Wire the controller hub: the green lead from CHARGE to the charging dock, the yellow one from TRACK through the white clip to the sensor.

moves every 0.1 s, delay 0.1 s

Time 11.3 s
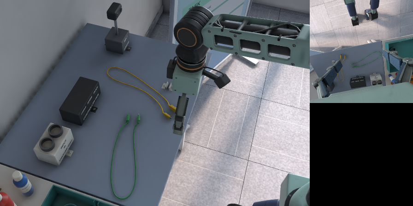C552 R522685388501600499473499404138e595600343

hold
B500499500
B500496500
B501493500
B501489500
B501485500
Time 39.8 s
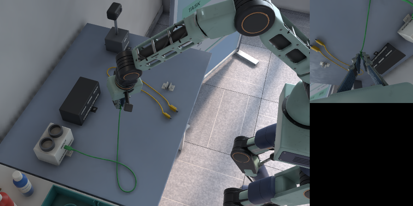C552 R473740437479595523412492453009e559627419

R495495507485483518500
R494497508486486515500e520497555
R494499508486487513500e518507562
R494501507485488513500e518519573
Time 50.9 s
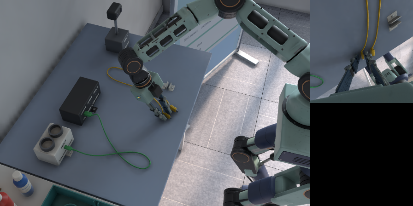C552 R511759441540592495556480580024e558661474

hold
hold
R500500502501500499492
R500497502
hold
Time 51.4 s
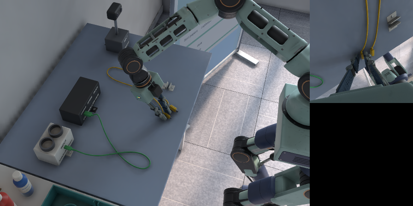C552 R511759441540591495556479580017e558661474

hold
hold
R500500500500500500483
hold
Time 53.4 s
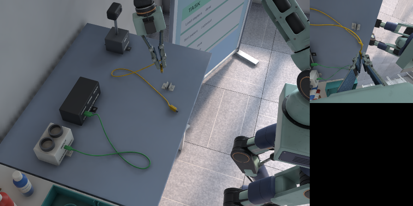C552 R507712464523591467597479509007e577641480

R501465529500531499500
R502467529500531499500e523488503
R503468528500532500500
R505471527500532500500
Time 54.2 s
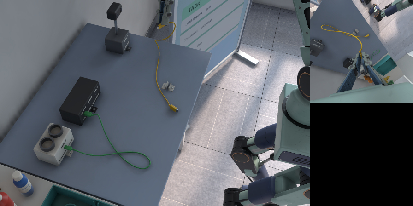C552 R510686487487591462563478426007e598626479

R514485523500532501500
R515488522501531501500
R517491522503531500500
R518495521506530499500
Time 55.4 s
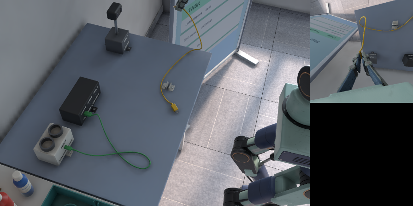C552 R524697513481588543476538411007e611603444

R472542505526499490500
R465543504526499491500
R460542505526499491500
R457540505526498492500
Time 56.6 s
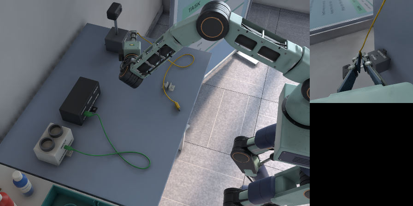C552 R480738520498522598499598478007e544660450

hold
hold
R499506500
R499514501
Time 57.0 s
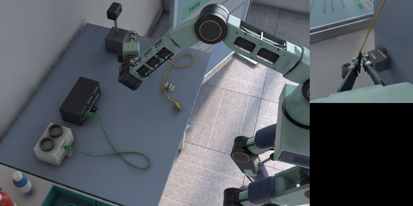C552 R480739521498520598500598480007e543662449

R499524503501499500500
R499529504502499501500
R498527504
R496520504501499501500e497520503
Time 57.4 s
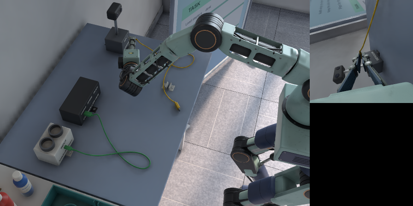C552 R479749522497519598499598481007e541670449

R496511503
R498505503500500500500
hold
R499500500
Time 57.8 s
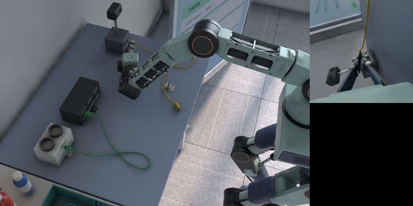C552 R478753523497518598499598482007e540676450

hold
R500500500
R500501500
R500506502
R500510503
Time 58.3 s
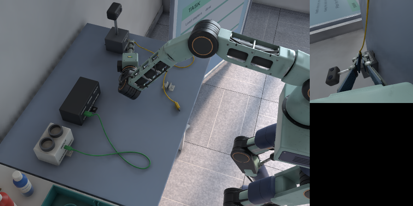C552 R478754523497518598499598482007e540677450

R499508502
R497503501
R497500501
R497500501
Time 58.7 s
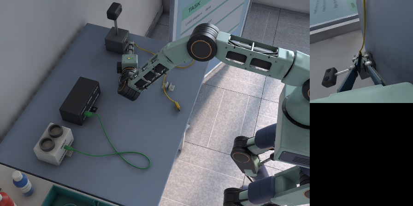C552 R477756524497518598499598482007e539680450

hold
R497500500
R496500500
hold
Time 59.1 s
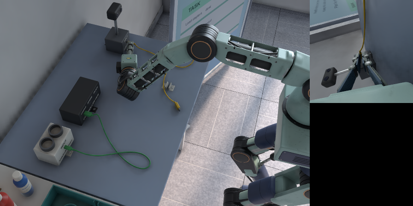C552 R477756524498518598499598482007e539681450

hold
R494501502501498500500
R490501503
R488500503501498500500
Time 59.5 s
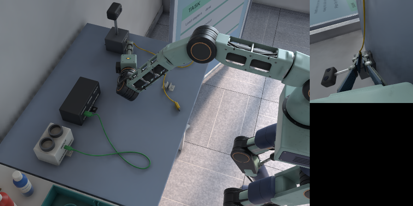C552 R476756525498517599499599483007e539682449

R487500503
R489500502
hold
hold
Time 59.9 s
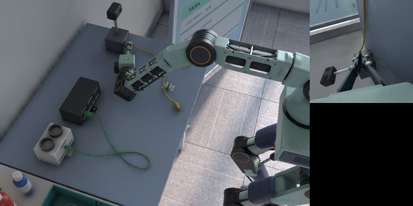C552 R475756525500516599499599484007e538685449

R496500501499496501500
R502500499498495501500
R503500498
hold
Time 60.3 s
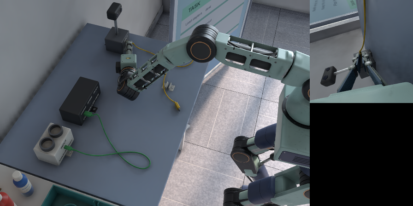C552 R475756525495518598499598482007e539681449

R502501498499501499500
hold
hold
R500501499
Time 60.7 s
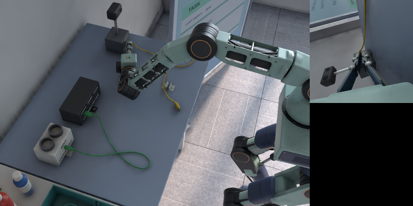C552 R475756525495518598499598482007e539679450

R498501500
hold
R498501500500500500515
hold
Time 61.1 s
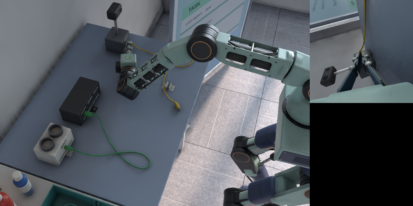C552 R475756525496518598499598482007e539681449

hold
hold
hold
hold
R502496493499500501500
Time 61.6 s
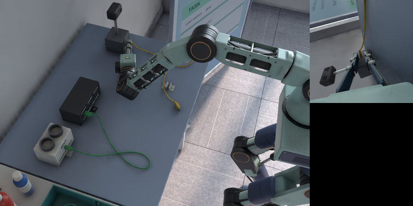C552 R475756525496518598499598482022e539681449

R504492485496500502500e503479500
R507486477490499505503e510459506
R511482474483497507503
R514480476478493508500
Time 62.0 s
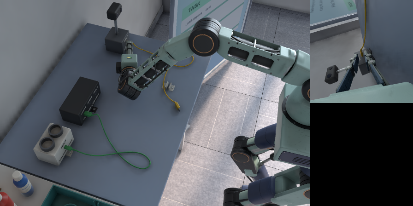C552 R477753519494525597496597475024e541671450

R516482480475488508500
R518484482475483506500
R520486483475479504500
R520489482476476501500e564448518
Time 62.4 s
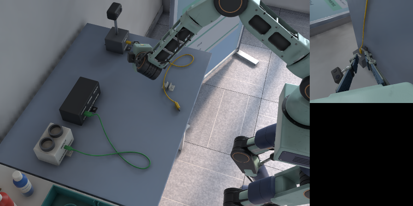C552 R482746510477550583493584447025e558641457

R520491481477475499500
R520493480479476497500
R519494479482477495500
R515496483486481495500e520482489
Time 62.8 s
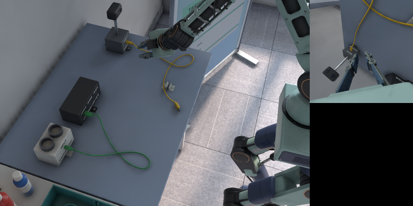C552 R492741501452575545519560422025e582622463

R509495489491487497500e512490495
R505499493495491498500e515500512
R504500493496492498500e525508530
R506501493495492498500e529512536
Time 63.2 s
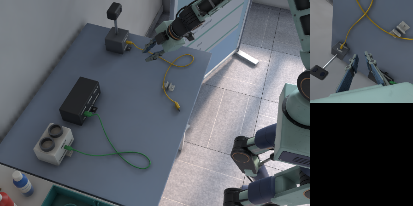C552 R496739495449583523540547421025e590617462

R506499493495492498500e528513533
R506499492495492498500e525513529
R509500487494488496500e529520534
R515500478492479493500e536533544
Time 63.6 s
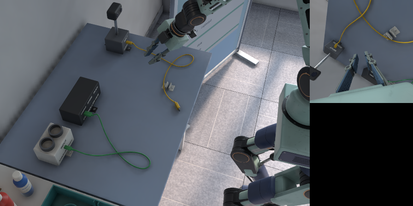C552 R499738492450586512550540423025e601622475

R520500469491472492500
R522499465492468493500
R523502462495467494500
R523505462497466496500
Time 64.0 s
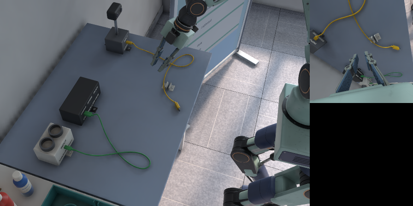C552 R507737480460590485579526444025e614636492

R523508462499466498500
R522510463499466499500
R520513466499467499500
R516517471500468499500e488528513
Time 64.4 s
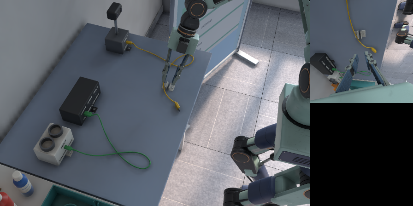C552 R517740464475591467597522488025e617647499

R511517478500473500500e486525510
R507514487500481500500
R504509493500488500500
hold
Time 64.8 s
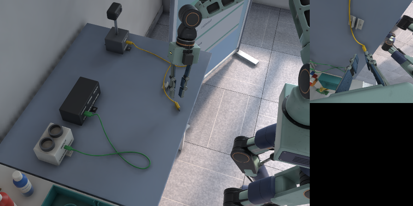C552 R523746455488591460594522524025e611656503

hold
R500501500
hold
R500503500
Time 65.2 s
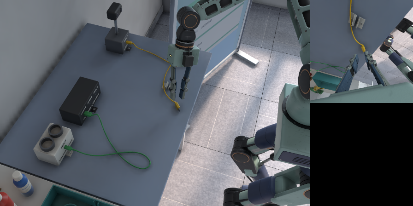C552 R523747454491591460593522531025e610657503

R500509500500500499500
R500516500
R500522501
R501520501501500500500
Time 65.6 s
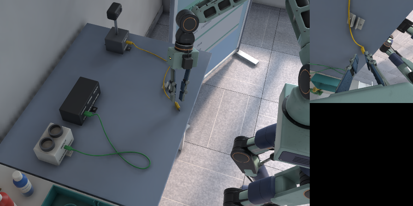C552 R523751454492591460593522531025e609659504

R501513500
R500505500
R500501500500500500500
R500500500500500500475
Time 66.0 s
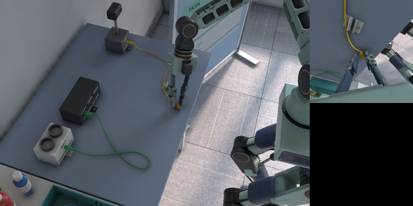C552 R524757454492591460593521531025e607661504

hold
hold
hold
hold
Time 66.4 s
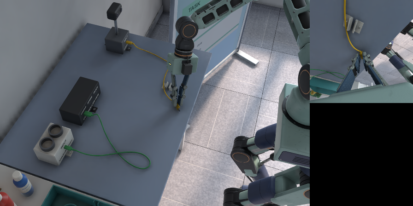C552 R524757454492591460593521531010e607661504

hold
hold
hold
R499492500
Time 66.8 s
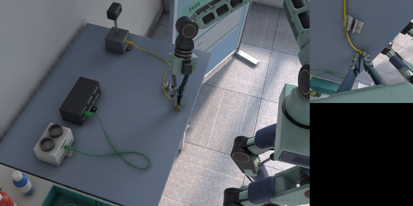C552 R524757454492591460593521531009e607661504

R499482501
R497468501e506488497
R496457501
R493449501500504500500
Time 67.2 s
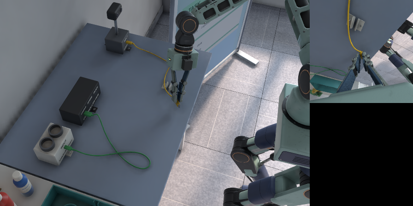C552 R523750455492592461593521531009e609658503

R491447500499508500500
R488450498499515500500
R486454497499522500500e508469483
R484462493500527500500e509467480
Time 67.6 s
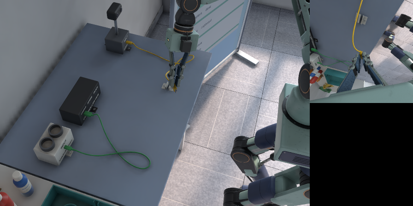C552 R519728455487592462596521519009e612646498

R484471489500530500500
R484479487499531499500
R485484485499531498500
R485491484498530496500
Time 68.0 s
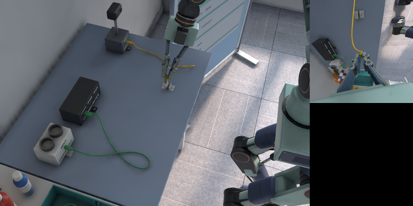C552 R513714450473592471595520476009e615630487

R484494485496530493500
R483498487493528490500
R483500489491527489500
R484503492489525489500
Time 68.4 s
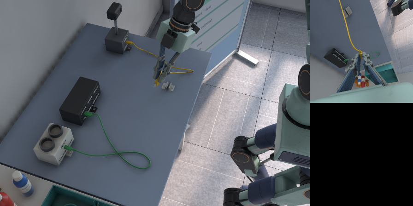C552 R506712443472594478577508437009e607619474

R485505494487525489500
R484508498485525489500
R484510501483524490500
R484512504482523492500
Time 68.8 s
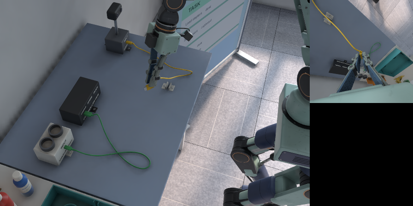C552 R499714441479593470547482414009e596622473

R485514508481523494500e492527525
R484516512479523495500e497531529
R484518517478522497500e501535531
R484519520478521499500
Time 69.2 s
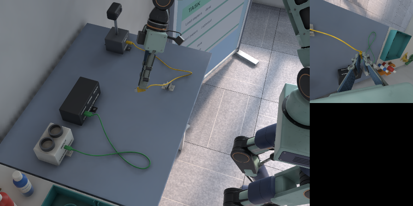C552 R492719443476584451512453413009e592633483

R483521523477521500500
R481522527476520502500
R479524529476519504500
R476524531476517505500
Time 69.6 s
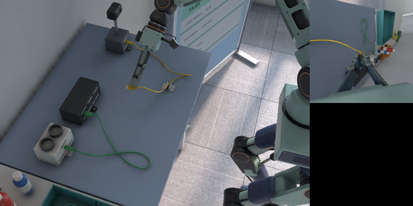C552 R484728453460564434487425435009e594652497

R473524531477515506500
R470523530478511507500
R469520527481507507500
R474515519486503505500
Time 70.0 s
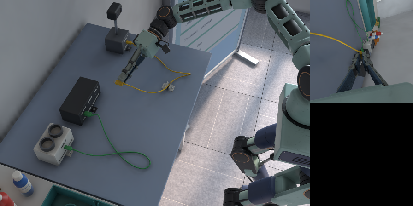C552 R472738467442536427483407468009e594682505

R482508511492501503500
R491503505497501502500
hold
hold
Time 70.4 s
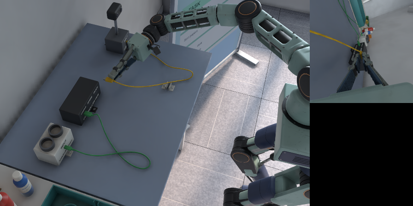C552 R464742473438521424487402483009e586697501

hold
R498505495499500500500
R495511490
R492519484498500501500
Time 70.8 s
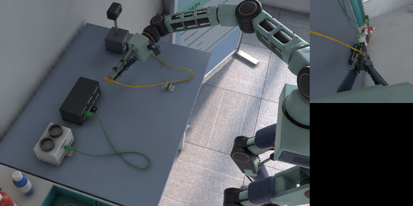C552 R464743472438521424487402483009e586698501

R490522482498500502500
R490521484498500502500
R490515489
R492508495
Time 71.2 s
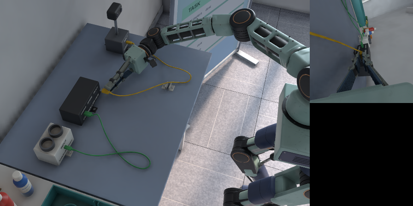C552 R460751465438517424489401487009e582705498

R495504499
R498501501
hold
hold
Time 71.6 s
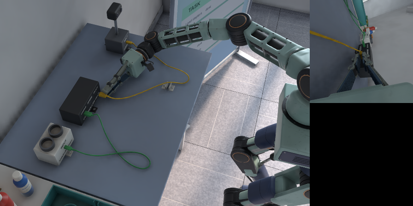C552 R457754464438517424489401487009e579707496

R498500501499500501500
R497501502
R497501501
R497500501
hold
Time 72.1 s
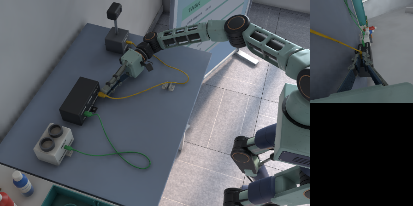C552 R457754465438516424490401488009e578709495

R498500501
R498500501
R498500501
R498500501
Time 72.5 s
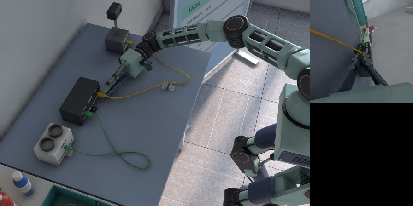C552 R456754465438516423490401488009e577709494

R498500501
hold
hold
R494500502498501501500
R490501503497502502500
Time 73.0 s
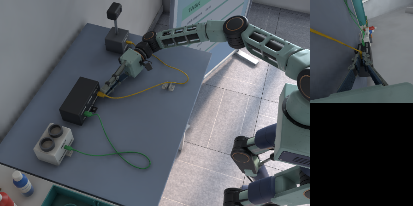C552 R456754465438516423490401488009e576709494

R487501504498502502500
R486501505
R489500503
hold
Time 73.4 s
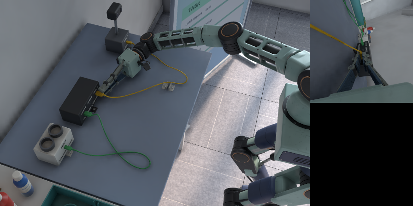C552 R454754466439512422492401491009e572712490

hold
R497500501499503501500
R502501498498503502500
R504500498498502501500
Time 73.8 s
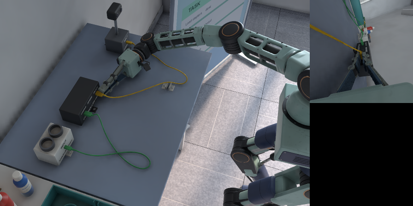C552 R454754466438511423493401491009e572712491

R503500498499500500500
hold
hold
R501500500
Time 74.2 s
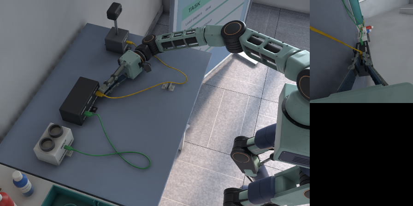C552 R454754465436510424493400493009e575713492

R499500500
R499500500
R499500500500500500513
hold
